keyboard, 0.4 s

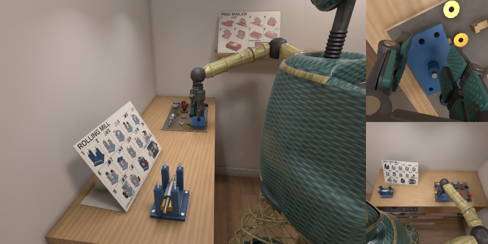R 81 516 1187, 0 100 0, -66 0 75, 47. Base. Camera 624, -1 44 90, 100 1 0

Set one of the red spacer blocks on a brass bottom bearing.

> d9 f2 w106 e3
